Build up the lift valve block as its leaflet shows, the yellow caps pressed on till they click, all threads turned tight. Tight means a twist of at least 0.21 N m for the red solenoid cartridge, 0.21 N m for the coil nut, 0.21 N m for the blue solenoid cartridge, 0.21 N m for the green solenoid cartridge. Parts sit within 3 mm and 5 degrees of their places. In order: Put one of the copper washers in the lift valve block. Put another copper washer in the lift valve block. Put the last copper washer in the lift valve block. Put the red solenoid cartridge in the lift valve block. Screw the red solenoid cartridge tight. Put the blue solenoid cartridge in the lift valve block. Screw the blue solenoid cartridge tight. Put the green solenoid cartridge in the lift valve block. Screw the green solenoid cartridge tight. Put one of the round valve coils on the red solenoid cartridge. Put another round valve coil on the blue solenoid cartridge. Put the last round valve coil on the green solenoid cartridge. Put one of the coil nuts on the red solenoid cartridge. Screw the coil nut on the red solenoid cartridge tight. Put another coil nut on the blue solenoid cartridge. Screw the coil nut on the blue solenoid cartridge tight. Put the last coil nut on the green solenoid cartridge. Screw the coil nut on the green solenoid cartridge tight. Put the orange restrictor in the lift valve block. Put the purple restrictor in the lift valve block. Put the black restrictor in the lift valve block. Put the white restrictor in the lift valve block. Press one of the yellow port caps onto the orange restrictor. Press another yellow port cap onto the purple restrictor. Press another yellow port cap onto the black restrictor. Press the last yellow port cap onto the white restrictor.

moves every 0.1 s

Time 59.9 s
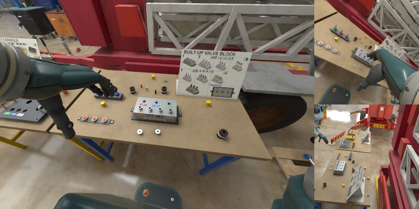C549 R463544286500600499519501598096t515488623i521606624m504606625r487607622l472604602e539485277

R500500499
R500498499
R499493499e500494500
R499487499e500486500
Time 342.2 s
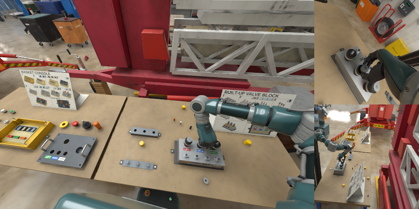C549 R564635304503600499541498409023t515527625i524565626m506565625r490540566l479539560e607558279

R499500499501492499500i500499500m500495500
R500500499501499499500t500503500i500499500m500499500
R499500500t501510498i499497499m500499499r500500499l500500499
R498500500500509500500t501512498i499496499m500498499r500500497l500500497
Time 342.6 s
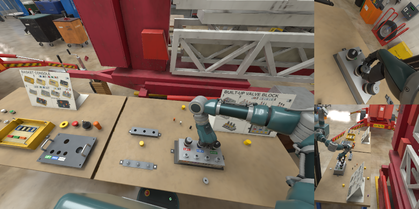C549 R564635304503600500542499409022t515527624i524564626m507564625r490541565l479539559e606557280

R499500499500529500500t501508498l501500497e507501492
R499500499500546500500t501508498m499496498r500500497
R499500499500553501500t501510498i499495499m499495498r500500497l501501498
R498500499501554501500l500500498e519505472
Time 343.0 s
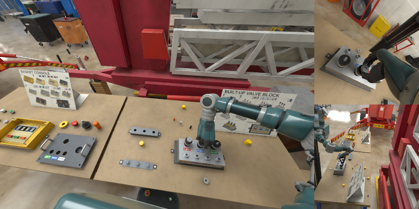C549 R564635304502600498476499403021t515528624i523563626m506564625r490540561l479540556e610558273

R498500499500554501500t501510497i499495498r500500497l500500498
R498500500500553501500t502512497m500495498l500500498e520500465
R499500500500553501500t501510497r500501497l500501498
R499499499501553501500t501509498i500496499m500496498l500501498
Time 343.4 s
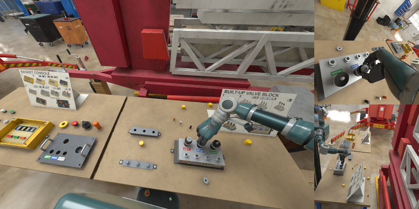C549 R564635304500600497414499449020t515528624i523563625m506564625r491541558l479540553e619559259

R499499499501554501500l500501498
R499499500500554500500t501511497i499495499m500495498r499501498e514494453
R499499500500554500500t501512497m500494498l500501499
R499499500501550501500t502514496i499494498r499501499
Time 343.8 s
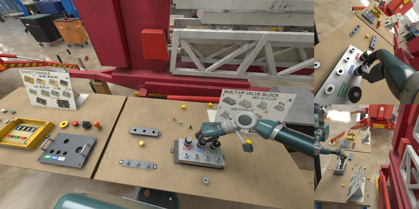C549 R564635304499600497404500527020t515528624i524563625m506564625r490542556l478541551e625557240

R499499500501542501500r500501499
R499499500500535501500m500493497
R499499500500529501500t501510498i499495499m500494498r500501500
R499499500501508500500t500504499i499498499m500498499r499500500
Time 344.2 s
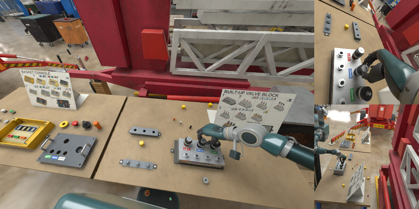C548 R564635305497600499426499567020t515528624i524563625m507564625r490543556l478542551e627556229

R498499500501484499500t499500500i500501500m500501500r500499500
R498500500500471499500t500499500i500501500m500501500
R498500500500463500500t499499500i500502500m500502500
R498499499499454500500t499498500i500502500m500503500
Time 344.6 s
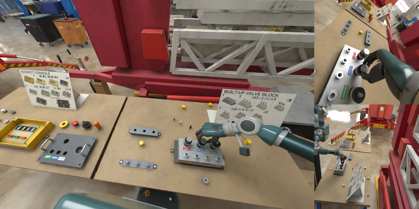C548 R564635305498600498404499527025t515527624i524566625m507566625r490542556l478542551e626557235

R497499498499448500500i500502500m500503500
R497499498500446499500i500502500
R498500499500445499500i500502500m500502500r500500502l500499501e485505548
R498499499499445499500l501498503
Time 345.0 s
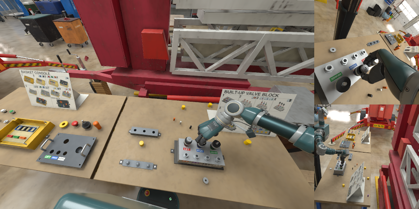C549 R564635304500600498413499450029t515525624i524568625m507569625r490542557l478541552e621561253

R498499498499446499500r500499506l501498505e481500544
R498500498500446499500r500499504l500500504
R499499499500446498500l500500502e479493538
R499499498500446498500r500500502l500500502
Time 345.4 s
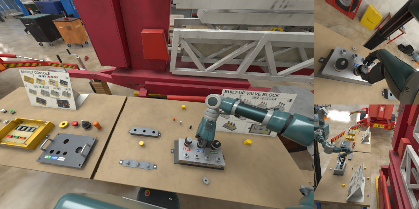C549 R564635304501600499475499403030t515525624i524569625m507569625r490541562l478540556e613560270

R500499498500445498500t500505500i499495500m500495500r500500505l501499503e481492528
R500500498500445498500
R499499499500470498500t500505500i500495500m500495500
R499499499499513499500t500499500m500495500l500500501
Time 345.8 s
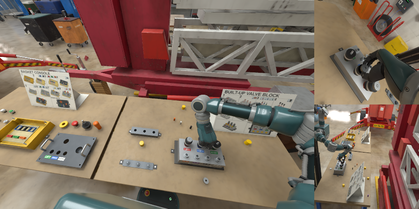C549 R564635304502600500529499404022t515528625i524565626m507564625r490541566l479539559e607558278

R500500499500543499500t500499500i500499500m500495500e512504484
R500500499500553500500t501505499i499497499m500499499
R499500500500554500500t502512497i499496499m499497498r500500498l500500498e518504473
R499500500500554501500t502517495i499493498m499495497r500500497l501500497
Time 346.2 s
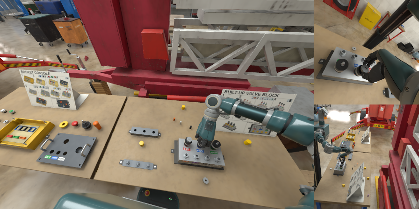C549 R564635304502600498454499411020t514529624i524564626m506563625r490541565l479539559e613559270

R499500499500554501500t503516496i499493498m499494498r500500497e521500462
R499499499500554501500i499492498r500500497l501501497
R499499498500554500500r500500497
R499499498500554500500r500500497l500500498e517495452
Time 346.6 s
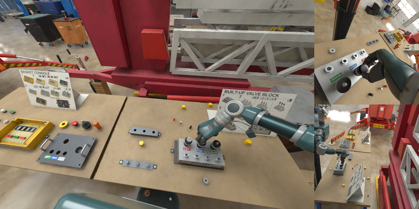C549 R564635304500600497404499471019t513529624i524564626m506563625r490541561l479540555e621559253

R499499498501554501500r500500497l500500498
R499500499501554501500
R499499498501550501500t504514496r500501497l500501498
R498499498500542501500
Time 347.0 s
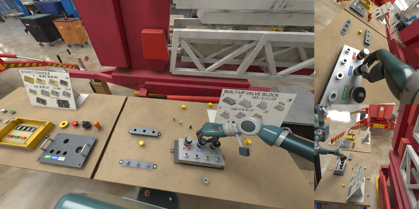C548 R564635305498600498410499545019t514530624i524564626m506563625r490541558l479540553e626557234

R498500499500535500500
R498499499501525500500t503509497i499494498m500496498
R497499499501500500500t500502500i500499500m500499500r500500501
R497499499500478500500t499500500i500501500m500501500e500497512
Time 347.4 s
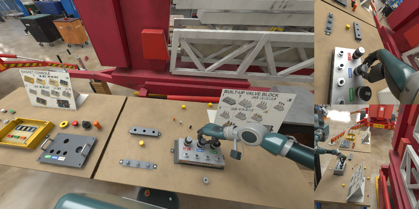C548 R564635305497600498420499560021t514528624i525565626m505563625r490541558l479541552e626556229

R497499499500468500500t499499500i500501500m500502500
R498500499500459499500t500499500i500502500m500503500
R498500498500451499500t500498500i500502500m500503500
R497499499500446500500t500496500i500505500m500504500r500499502l500499502
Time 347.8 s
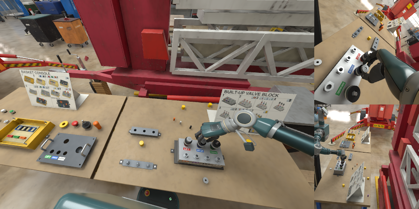C549 R564635304499600497400499500026t514526625i525567626m505566625r490541559l479540552e625558241

R497500500500445500500t501496500i499503500l500499504e487503548
R498500499500446499500t501498500m501502500l500499503
R499499499500446499500t501500500r500500502
R499500498500446499500i500499499l500500502e480501542
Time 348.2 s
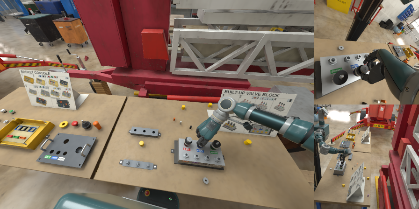C549 R563635304500600497431498428031t515524625i524570626m506569625r491540561l478539556e618559260

R499500499500446498500r500500502
R499499499501446498500r500500502
R499500499501446498500t500503500i500498500m500498500r499500504l501500503e480496530
R500500499500446498500t500506500i500496500m500495500
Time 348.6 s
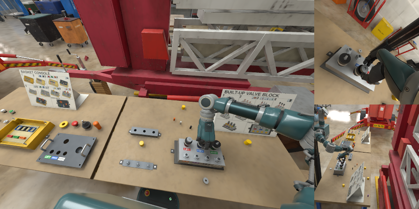C549 R564635304502600499503499400028t515525625i524568625m506568625r490540565l479539559e610558274

R500499499500448498500m500495500r500500502
R500499499501466498500t500505500i500496500m500495500
R500500499501486499500t500500499i500501500m500495500
Rt500503499i500499500m500499500
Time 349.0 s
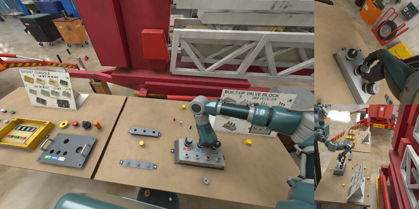C549 R564635304502600500543499410023t515527625i524566625m506563626r490540566l479539560e606557279

R499500500500500499500t501510497i499497499m500497498r500500499l500500499
Rt501514497i499495499m500496498r500500497l500500497
R499500500500503499500t501508498i500498499m500497498e501496500
R499500499501520500500t500508498i500497499m500496498r500500497l501500497e505500494
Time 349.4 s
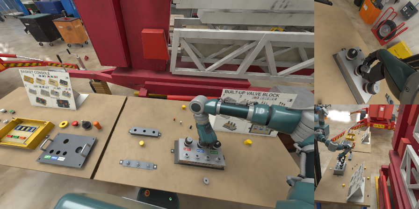C549 R564634304503600500539499408021t515529624i524565625m506564625r490540563l479539557e606556280

R499500499501541500500t501510498m500495498r500500497
R500500499500552501500i499495499r500500497l501501498e515505480
R500500499500554501500t503511498i499494499m500495499r500500497l500500498
R500499499500554501500t505513497r500500497l500500498
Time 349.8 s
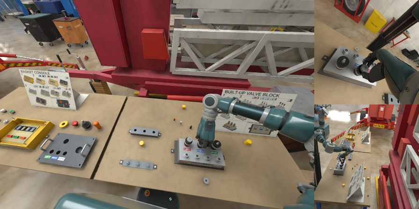C549 R564635304503600498465499406019t513530624i524565625m507563625r491540560l479540554e612558272

R500500499500554501500t505514496i499493498m499494498l500500498e520502466
R500500499500554501500r499501498l500501498
R499500498500554501500l500501498
R499500498500555501500t505513496i498493498e518497454
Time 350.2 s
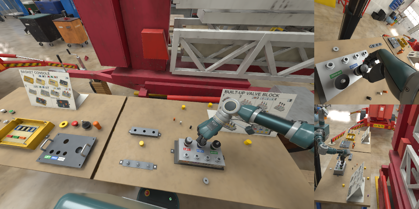C549 R564635304500600497409499460019t513530624i524564625m506562625r490541557l479541552e620559256

R499499498500555501500r500501499l500501499
R499499498501554501500
R499499498501553501500
R499499498500546501500r500502499
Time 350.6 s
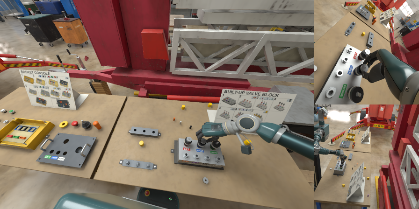C549 R564635305498600498407499536019t514530624i524565625m506562625r490542557l478541551e626557237

R498499498500537501500
R498499498501533500500
R497499498501518500500t502507499i499496499m500498499
R497499498501493500500t499500500i500499500m500501500r500499500
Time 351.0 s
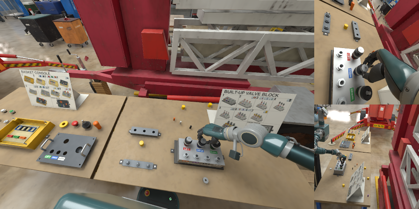C548 R564635305497600499424499565020t514530624i523566625m506562625r490543556l478542551e626556228

R497500499500475500500t500499500i500501500e499498516
R497500499500466499500t500499500i500501500m500502500
R497499499500457499500t500498500i500502500m500502500e496508529
R497500498500450500500t500498500i500503500m500503500
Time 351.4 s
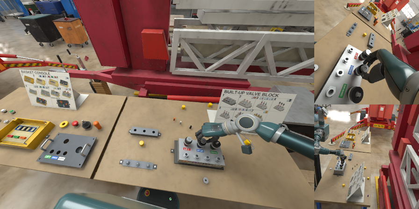C548 R564635304499600497401499516025t514526624i524568626m506565625r490542556l478542551e626557237

R497499499500447500500t500498500i500502500
R498499500500446499500t500499499
R498500500500445499500t500499500m500502500r500498502l500499502e483504548
R499500499500445499500t501499500r500498506l501497503
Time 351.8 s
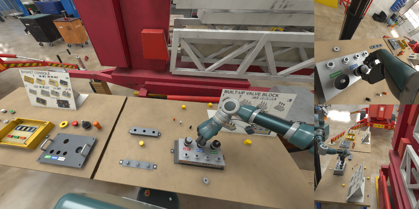C549 R564635304500600497420498440029t514525624i524569626m506568625r490541557l478541552e620561256

R499499499500446498500e480499542
R499500499500446498500m501501500l501498503e480495538
R499500499500446498500r500501503l500501504e480493534
R499499499500446498500t500503500i500496500m500497500r500500504l500501505
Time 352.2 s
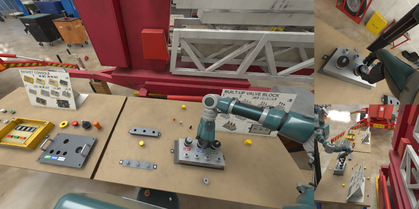C549 R564635304502600498488498401030t515525624i524569626m506569625r490540563l479539557e612559272

R500499499501446498500t500505500i500494500m500495500e483493524
R500500500501456499500i500494500m500495500
R500500499500494499500t500499500i500494500m500495500
R499500499500533499500t500501500i500498500m500499500
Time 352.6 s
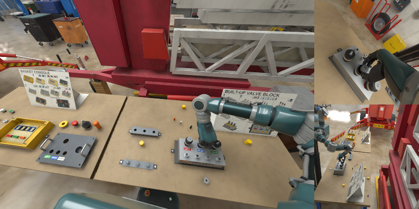C549 R564634304503600499520499402023t515526624i524564626m506563626r490540566l479539560e608557278

R500500500500551500500t501507499i499496499m500498499r500500499l500500499e514503481
R499500501500554500500t502514497i499495498m500496498r500500497l500500497
R499500500500554500500t503516495i499494497m500494497l501500497
R499499499501555501500t503514496i499493497r500500497
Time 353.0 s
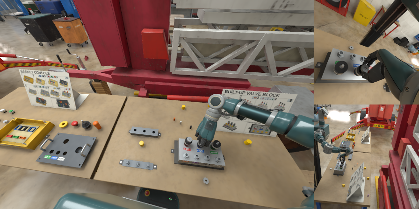C549 R564635304502600497444499417020t514529624i524564625m506563625r490540563l479539557e614559268

R499499498501555501500t503515496i499491498m500493498r500500497l501501498e521498459
R499499498500554501500l500500498
R499499499500554501500r500500497l500500498
R499499499501554500500l500500498
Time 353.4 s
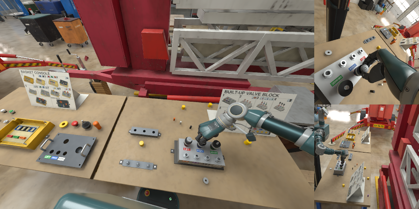C549 R564635304499600497401499483019t514529624i525563626m507563625r491540560l479540554e622559250

R499499499501554500500r500501497l500501498
R499499499501552501500e509492455
R499499498501545501500
R499499499500537501500t504515496m499493497r499501499l500501498
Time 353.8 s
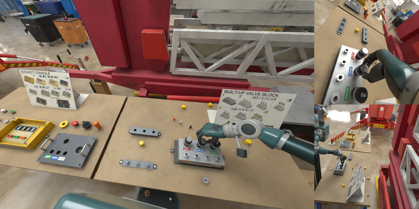C549 R564636305498600498414499551019t514529624i525563626m507563625r491541557l479541553e626557233

R498499499500532500500t503513496i498492497
R498499499501513500500t501506499i499496499m500497499l500500499
R498499499501487500500t499500500i500501500m501501500r501499501l500499501
R498499499500472500500t500499500m501502500
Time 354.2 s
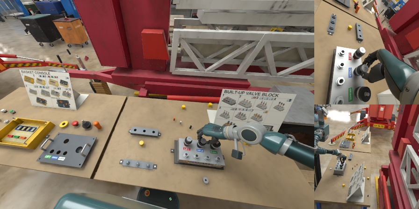C548 R564636305498600498417499555022t515528624i525565626m507564625r490541557l478541552e626556230

R497499499500465500500t499498500i500501500m500502500
R497500499500456499500t500498500i500501500m500502500e496501533
R498500499501449499500t500496500i500503500m500504500
R498499500501446500500i500505500m500505500r500499502l501499504
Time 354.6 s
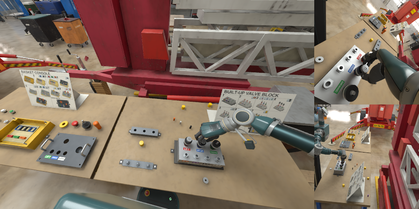C549 R564636304499600498400499492028t514524624i525567626m507568625r491540558l478540552e624558243

R498499499500446499500i499503499m500503500r499501505l500499503
R498500499500446499500t501500500r499501505e483502547
R498500499500446499500r499499503l500500502
R499499499500446498500r500499503
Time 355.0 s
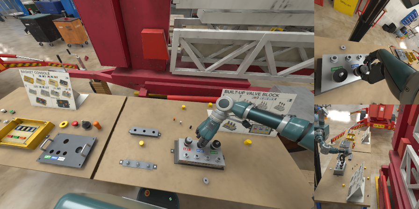C549 R563635304500600498437498423031t515524624i524569625m507570625r490540563l478539556e618559262

R499500499500446498500t500501500r500500502e478497539
R499500499500446498500r500500502l500500502
R500500499500445498500t500505500i500496500m499495500r500500502l501500503
R500500498501445498500t500505500r500500501e483497522
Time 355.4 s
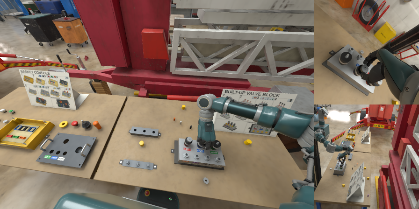C549 R564635304502600499512498401026t515526625i524567625m506567626r490540566l479539559e609558275

R500500499501454498500t500505500i500496500m500494500
R499499499501475498500t500499500i500496500m500494500
Ri500501500m500494500
R500500500t500506499i500499500m500499499
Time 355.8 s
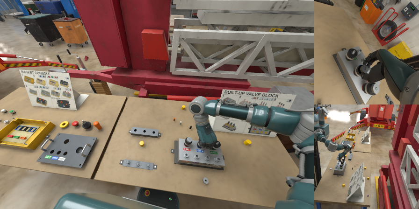C549 R564636304503600500543499410023t515526625i524566625m506562626r490540566l479539560e606558280

R499500501500500500500t501514497i499496499m500498498r500500497l500500498
Rt501518495i499494498m500496497
Ri499494498m500494497r500500497l501500497
R500500499500509500500t501513496m500493497r500500497
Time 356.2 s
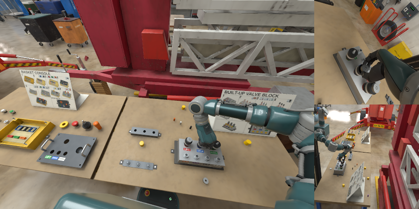C549 R564636304503600500542499409020t515530624i524565625m506564625r490540563l479539557e606558280

R500499499500529500500i499493498r500500497l501500498e507500492
R499499499500546500500r500500497l500500498
R499500499500553500500
R499500499500554501500t503513496r500501497l500500498
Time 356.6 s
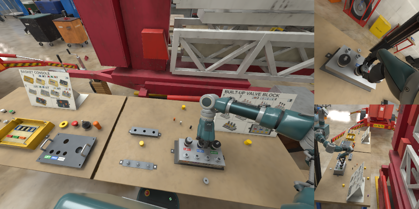C549 R564635304503600498477498403020t514529624i524565625m506563625r490540560l479539555e610559274

R499499499500555501500e521500467
R499499499500555500500r500501498l500501498
R499499499500554500500
R499499498501554501500
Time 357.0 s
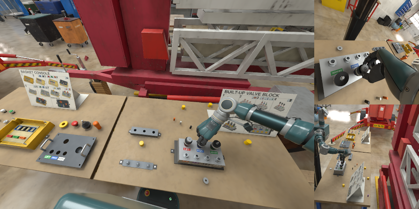C549 R564635304501600496414499449020t514529624i524565625m506563625r490541558l479540552e619559259

R499499499501555501500t504514497r499501499l500501499e518496451
R499499499501555501500
R499499499500555501500
R499499498500551501500r500501499l500501499
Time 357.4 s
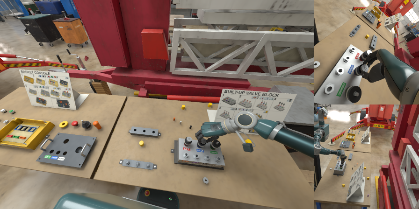C549 R564635305499600497403499526020t515530624i524565625m506563625r490541557l478541552e625558239

R499499498501542501500
R498499499501535501500
R498499499501530501500t502510497i499494499m500495498r500501500
R498499499501509500500t501504499i500498499m500498499e501496494
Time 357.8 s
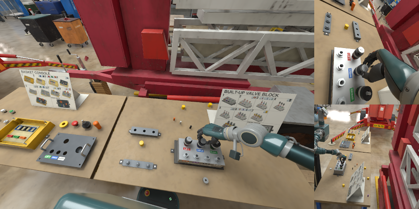C548 R564635305497600499426499567020t515530624i524566625m506563625r490543556l478542551e626556229

R497499499500484500500t499500500i500501500m500501500r500499500
R497500500500471500500t500499500m500501500r500499500
R497500499500463500500t500498500i500502500m500502500
R497499498500454499500t500498500i500503500m500503500
